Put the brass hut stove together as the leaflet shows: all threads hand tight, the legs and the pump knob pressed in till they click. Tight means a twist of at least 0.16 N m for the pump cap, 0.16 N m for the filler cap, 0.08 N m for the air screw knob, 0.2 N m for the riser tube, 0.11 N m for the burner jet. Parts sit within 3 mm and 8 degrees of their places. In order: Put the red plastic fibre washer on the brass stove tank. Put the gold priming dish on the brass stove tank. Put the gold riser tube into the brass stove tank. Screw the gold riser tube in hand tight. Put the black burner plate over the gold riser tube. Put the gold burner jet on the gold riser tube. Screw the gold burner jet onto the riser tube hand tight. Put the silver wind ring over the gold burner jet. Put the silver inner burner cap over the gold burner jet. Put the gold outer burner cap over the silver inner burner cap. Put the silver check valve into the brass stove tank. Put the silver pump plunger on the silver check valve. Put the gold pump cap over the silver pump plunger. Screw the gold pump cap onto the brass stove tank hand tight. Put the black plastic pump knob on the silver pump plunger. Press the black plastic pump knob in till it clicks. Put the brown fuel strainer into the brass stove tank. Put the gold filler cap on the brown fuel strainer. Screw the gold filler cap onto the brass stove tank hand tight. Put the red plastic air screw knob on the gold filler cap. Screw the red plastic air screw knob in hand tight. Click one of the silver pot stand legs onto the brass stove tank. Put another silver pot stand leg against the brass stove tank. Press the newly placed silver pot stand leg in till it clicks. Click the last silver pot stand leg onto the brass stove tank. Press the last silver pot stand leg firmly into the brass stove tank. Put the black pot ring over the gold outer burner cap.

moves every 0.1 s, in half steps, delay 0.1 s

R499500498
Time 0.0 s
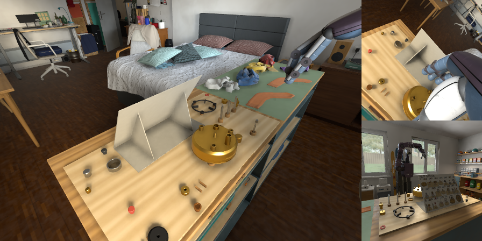C535 R553526309500600500419500559081t513490603i518589604m503590605r489590602l476588586e625487339

Rm500499500
Ri498500500m500484499r500491501l500498501
Ri496500500m500463488r500464495l502480506
Ri496500500m501453468r502446473l505455497
Ri497500500m502465463r502457456l506449473
Rl503468461
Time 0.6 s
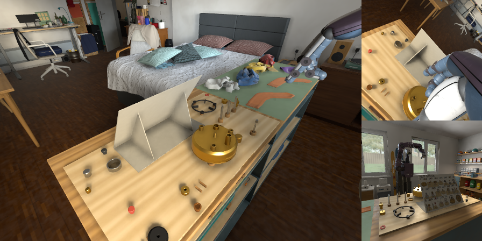C535 R553526309500600500419500559064t513490603i514589604m504545584r490542587l479553589e625487339

Rm501496489l502490471
Rm500499495l500500486
Rm500500496r500501496
Rl500501498 B500497504
Rl500500499 B498490513
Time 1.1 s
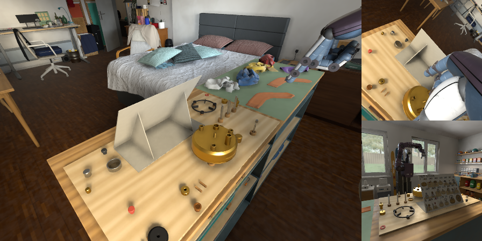C535 R553526309500600500419500559061t513489603i513589604m505536563r491534557l482532551e625487339

B497479526
B496468539
B495458551
B494451560
B494445568
